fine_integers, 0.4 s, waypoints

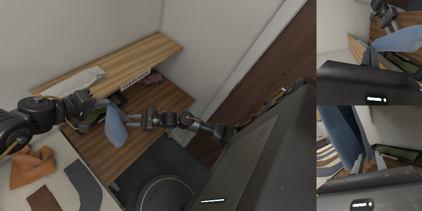R 517 -59 176, 73 66 -17, 67 -74 0, 33. L 535 30 402, -2 -85 -53, 16 52 -84, 2. Camera 224 172 868, 30 -49 -82, -73 -67 13
51705,-5928,17584,-19590,-7557,-16543,3342,53509,3009,40188,2291,26909,-14966,184

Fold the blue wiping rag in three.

51960,-5656,17606,-19615,-7557,-16517,3342,53498,2989,40200,2302,26905,-14964,0
